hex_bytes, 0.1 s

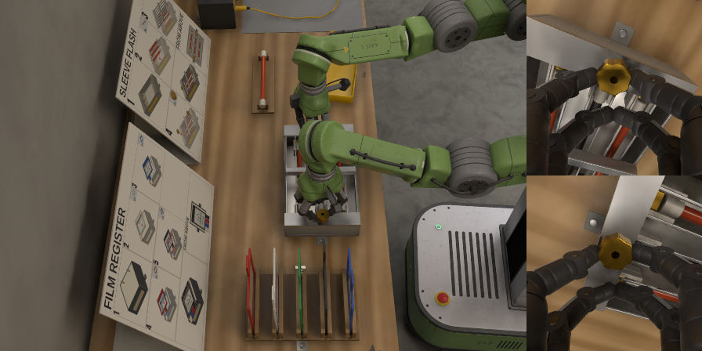R 59 1273 960, 0 100 0, 35 0 -94, 22, tips 18 -17 146, 18 20 147, -18 6 142, -18 -6 142. L 67 1273 735, 0 100 0, -94 0 -34, 22, tips 18 18 147, 18 -20 146, -18 -6 142, -18 6 142. Base. Camera 1349, -4 84 54, 100 4 0

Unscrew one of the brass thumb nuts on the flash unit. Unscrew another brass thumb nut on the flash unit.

8058337FD8027FB535F2E8008008008008008008008008008008008008078377F57FF80953BF17800800800800800800800800800800800800800800800
